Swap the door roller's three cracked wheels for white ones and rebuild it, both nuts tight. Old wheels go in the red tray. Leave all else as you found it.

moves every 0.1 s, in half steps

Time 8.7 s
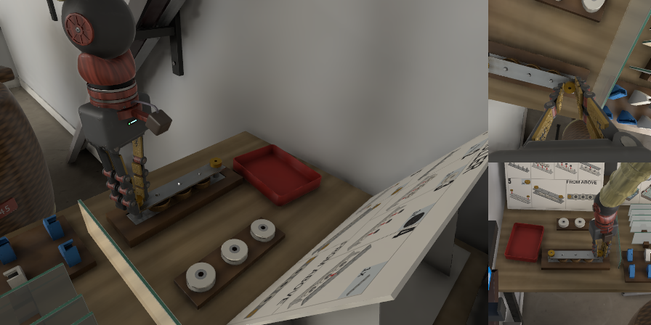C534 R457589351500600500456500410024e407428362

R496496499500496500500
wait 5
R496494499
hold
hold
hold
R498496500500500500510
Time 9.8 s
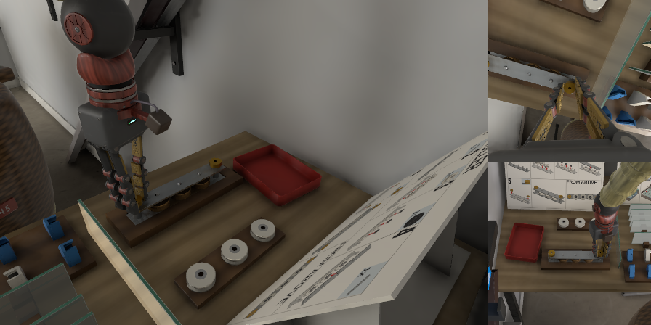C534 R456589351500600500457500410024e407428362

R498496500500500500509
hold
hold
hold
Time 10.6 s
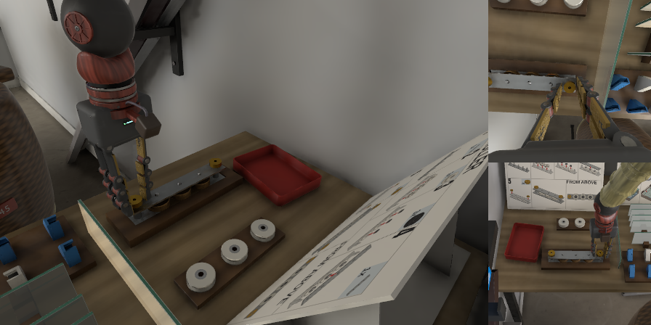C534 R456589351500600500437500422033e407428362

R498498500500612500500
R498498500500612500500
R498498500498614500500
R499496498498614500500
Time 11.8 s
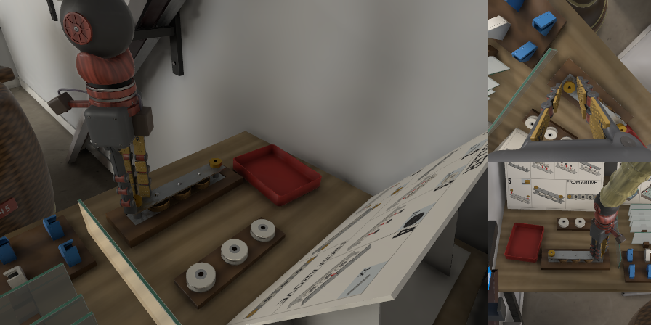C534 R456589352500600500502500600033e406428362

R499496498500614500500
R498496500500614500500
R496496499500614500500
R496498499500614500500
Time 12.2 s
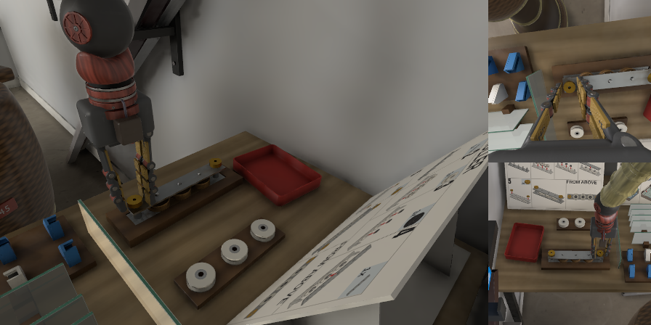C534 R456589351500600500576500565033e406428362

R498498500500614500500
R498496500500614500500
R498496500500614500500
R496496499500612500500
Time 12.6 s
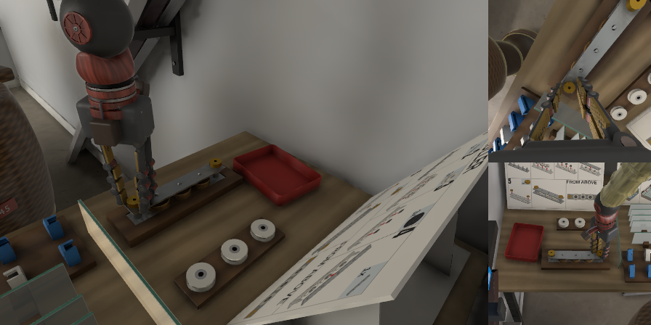C534 R456589351500600500599500488033e406428362

R498498500500612500500
R498498500500614500500
R498498500500614500500
R496496499498614500500
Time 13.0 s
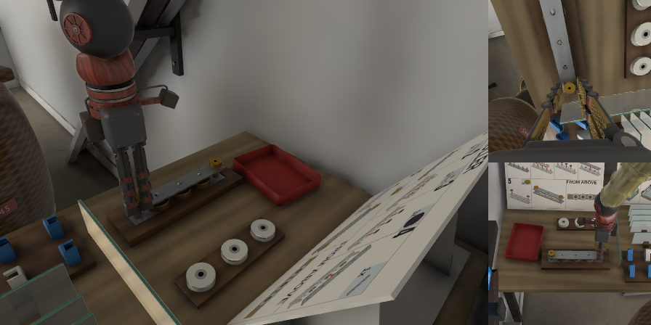C534 R456589351500600500549500413033e406428362

R496496499498614500500
R498496500500588500500
R498496500500544500500
R498498500500512500500
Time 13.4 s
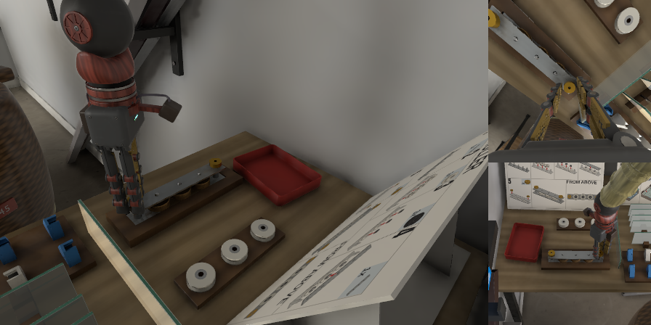C534 R456589351500600500500500400033e406428362

hold
R498498500500500500481
hold
hold
R496496499
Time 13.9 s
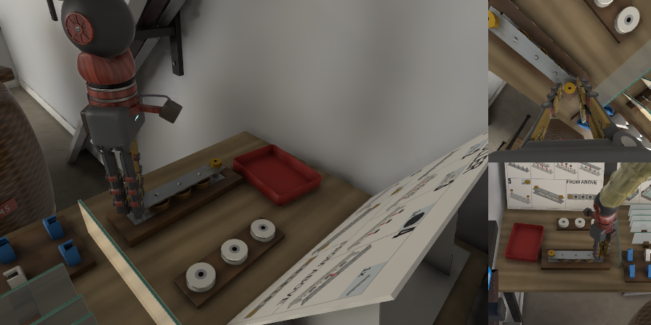C534 R456589351500600500500500400030e406428362

hold
hold
hold
hold
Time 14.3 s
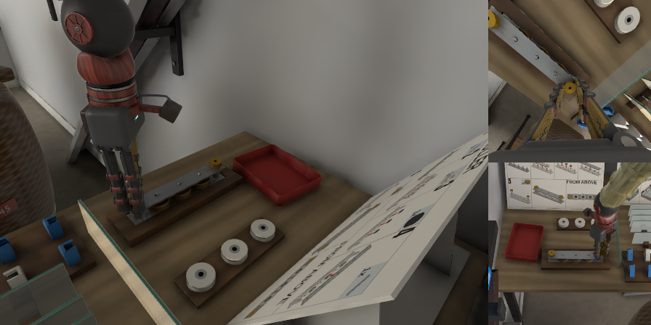C534 R456589351500600500500500400024e406428362

hold
hold
R496496499500474500500
R496496499500430500500
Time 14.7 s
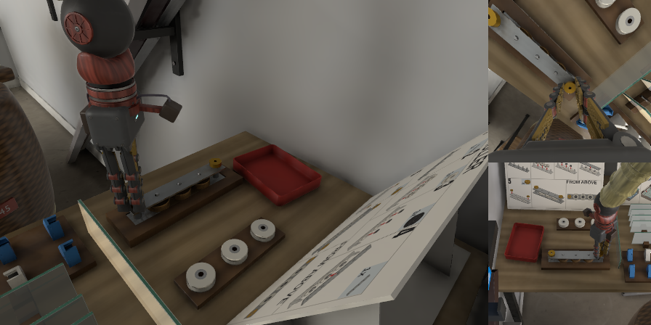C534 R456589352500600500507500400024e406428362

R497496497500398500500
R499496498500388500500
R499496498500386500500
R499496498500384500500
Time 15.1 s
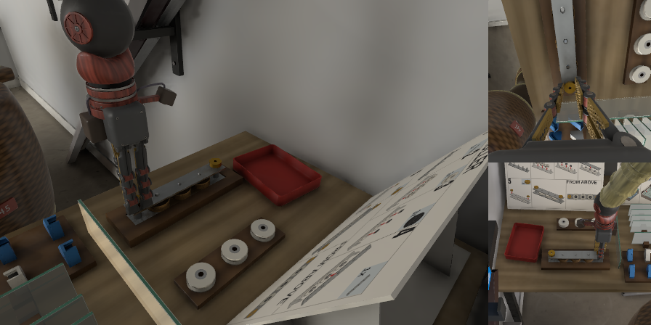C534 R456589351500600500575500433024e406428362

R498496500500386500500
R498496500500386500500
R498496500502386500500
R498496500502386500500
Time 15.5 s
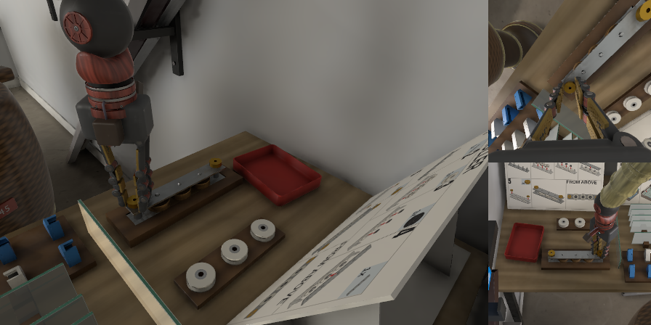C534 R456589351500600500600500500024e406428362

R498496500500386500500
R498496500500386500500
R498496500500386500500
R498496500500386500500
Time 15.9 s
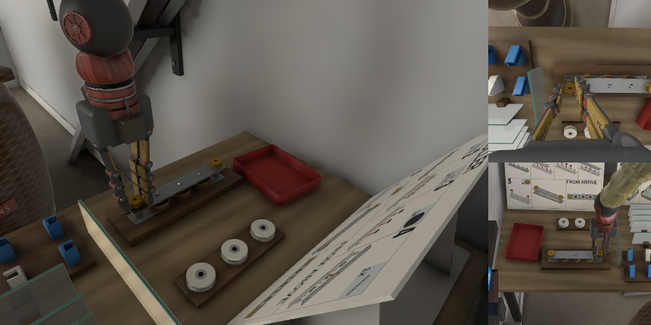C534 R456589351500600500567500574024e406428362

R498496500500386500500
R498496500500386500500
R498496500500386500500
R498496500500386500500
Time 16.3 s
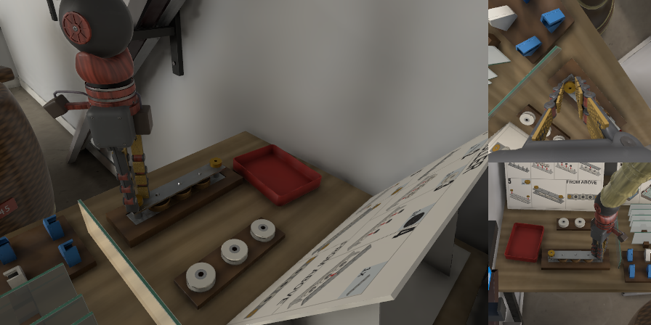C534 R456589351501600500480500598024e406428362

R498496500500386500500
R496496499500386500500
R496496499500386500500
R496496499500386500500
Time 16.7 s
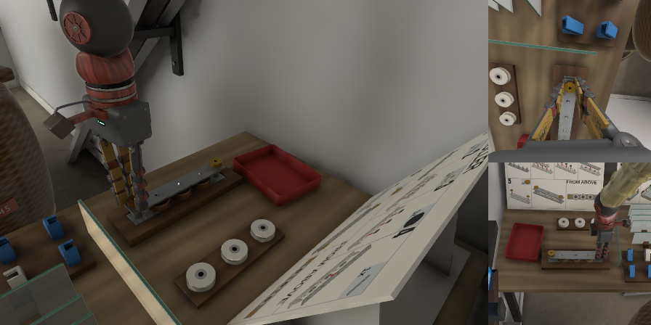C534 R456589351500600500414500551024e406428362

R496496499500386500500
R496496499500386500500
R496496499500386500500
R496496499500386500500
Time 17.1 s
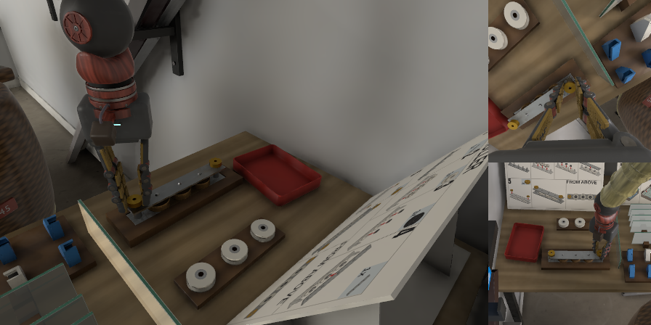C534 R456589351500600500404500470024e406428362

R496496499500386500500
R496496499500386500500
R496496499500412500500
R496496499500456500500
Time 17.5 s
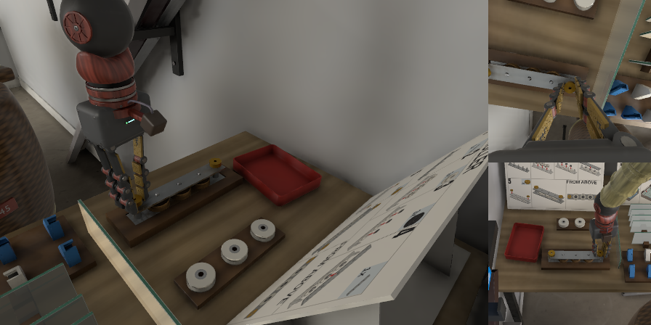C534 R456589351500600500452500412024e405428362

hold
hold
R496496499500500500510
R496496499500500500509
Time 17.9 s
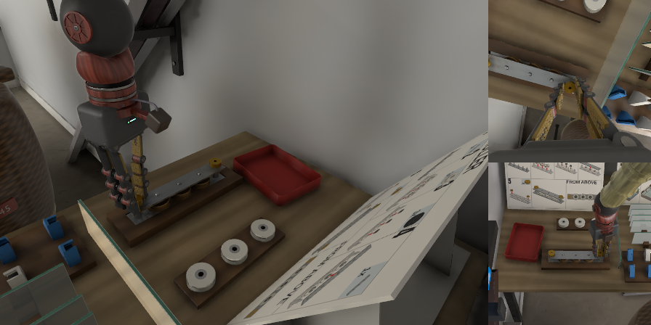C534 R456589351500600500457500410024e405428362

hold
hold
hold
hold
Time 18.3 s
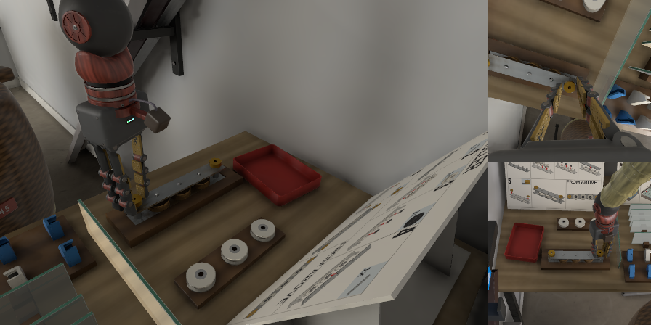C534 R456588351500600500457500410033e405428362

R500498498500508500500
R500496498500546500500
R498496500500588500500
R496496499500610500500
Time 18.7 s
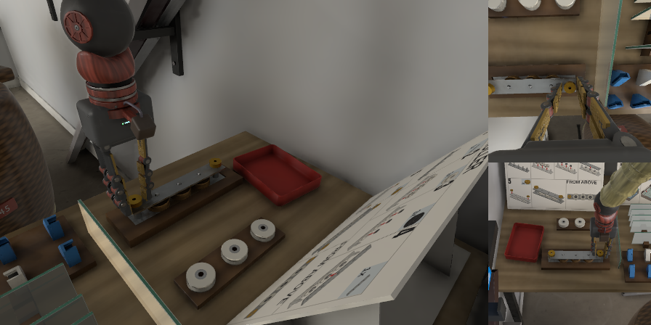C534 R456588351500600500423500436033e405428362

R496498499500614500500
R498498500500614500500
R498496500500614500500
R498496500498614500500
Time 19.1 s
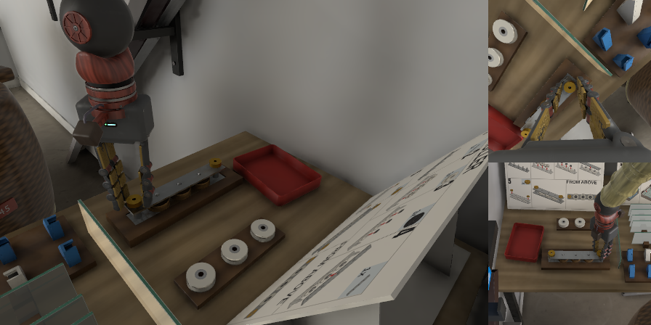C534 R456588351500600500401500514033e405428362

R498496500498614500500
R498498500500614500500
R498498500500614500500
R497498497500614500500
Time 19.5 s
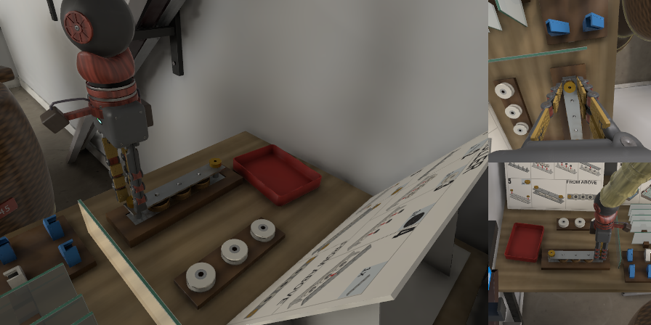C534 R456589351500600500444500583033e405428363

R496496499500612500500
R498496500500612500500
R498496500500614500500
R498498500500614500500
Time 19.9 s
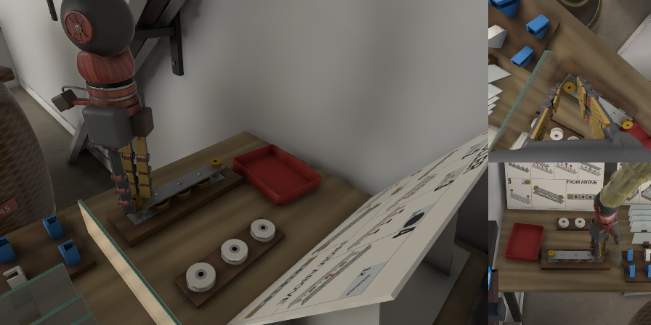C534 R456588351500600500523500597033e405428363

R498498500500614500500
R496496499500614500500
R496496499500614500500
R496496499500614500500
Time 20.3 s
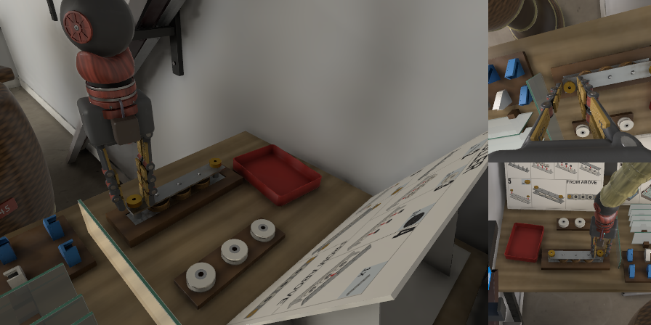C534 R456588351500600500588500548033e405428363

R498498500500614500500
R498496500500614500500
R498496500498614500500
R498496500498612500500
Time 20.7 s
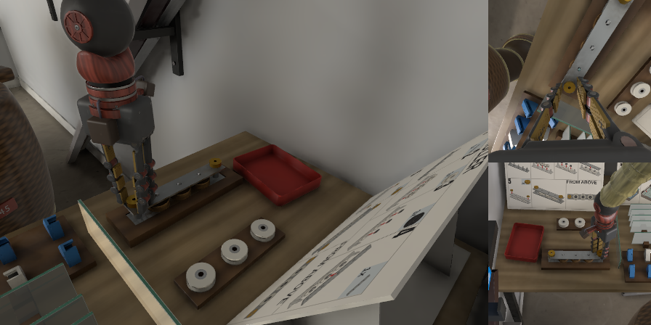C534 R456588351500600500595500468033e405428363

R498498500500612500500
R498498500500614500500
R498498500500614500500
R496496499498614500500
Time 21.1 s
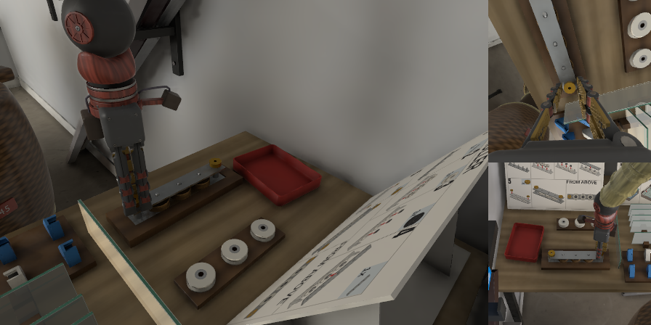C534 R456589351500600500540500408033e405429362

R496496499498606500500
R498496500500568498500
hold
R499498498500504500500
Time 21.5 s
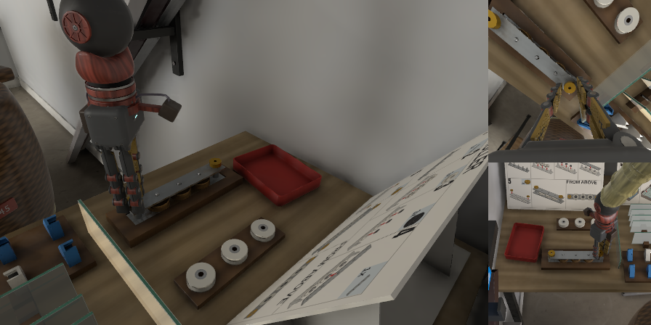C534 R456588351500600500500500400033e405428362

R496498499500500500481
hold
hold
hold
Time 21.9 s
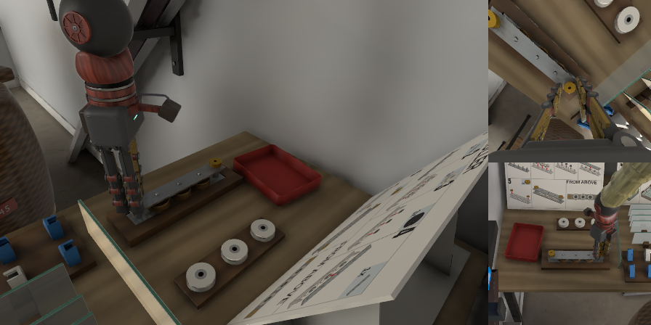C534 R456589351500600500500500400030e405428362

hold
hold
hold
hold
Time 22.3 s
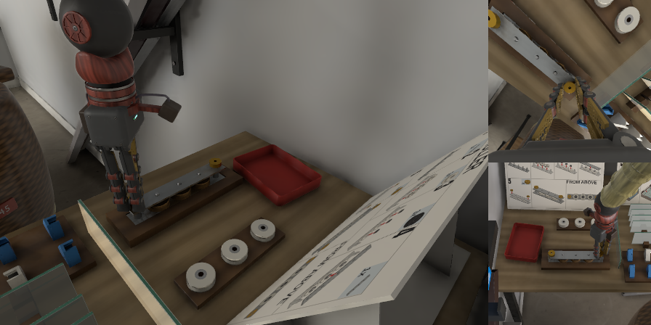C534 R456589351500600500500500400024e405428362

hold
hold
R498496500500492500500
R498496500500454500500
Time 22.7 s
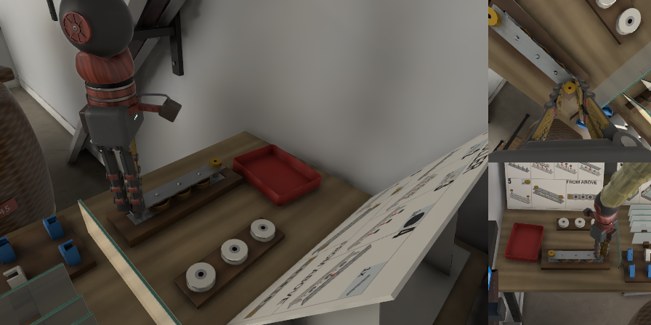C534 R456589351500600500506500400024e405428362

R498496500500412500500
R499496498500390500500
R499496498500386500500
R498496500500386500500
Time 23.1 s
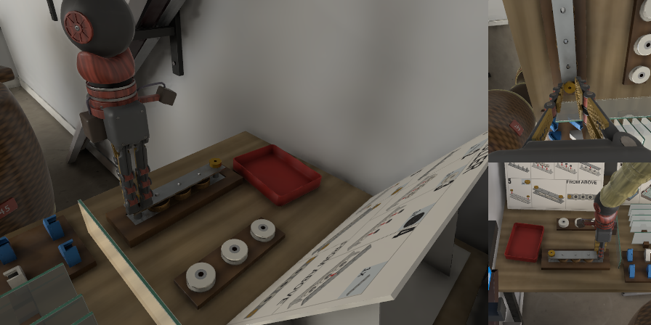C534 R456588351500600500575500434024e405429363

R498496500500386500500
R498496500502386500500
R498496500502386500500
R498496500502386500500
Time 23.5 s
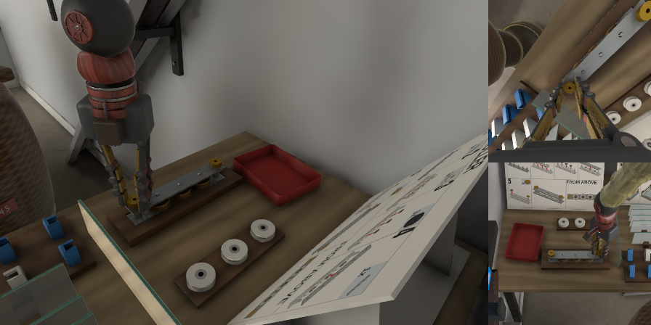C534 R456588351500600500599500511024e405429363

R498496500500386498500
R498496500500388498500
R498496500500388500500
R498496500502386500500
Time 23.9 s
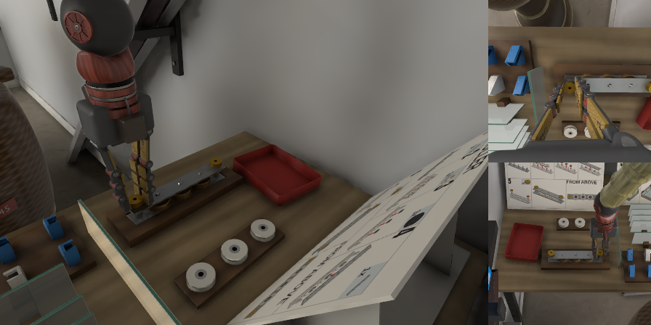C534 R456588351500600500559500581024e405429363

R496496499502386500500
R496496499500386500500
R496496499500386500500
R496496499502386500500
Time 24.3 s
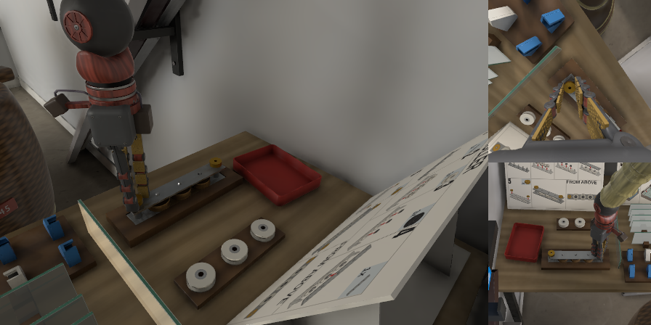C534 R456588351500600500480500598024e405429363

R498496500502386500500
R498496500500386500500
R496496499500386500500
R496496499500386500500
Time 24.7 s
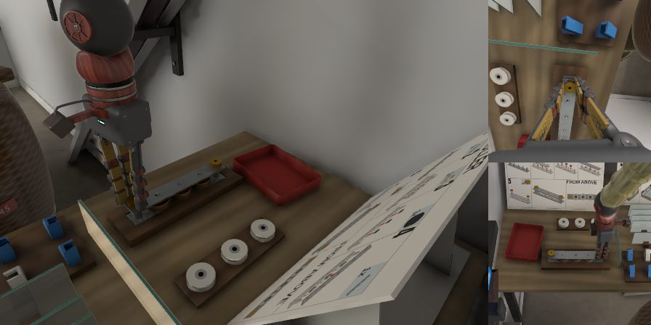C534 R456588351500600500414500551024e405429363

R496496499500386500500
R496496499500386500500
R496496499500386500500
R496496499500386500500
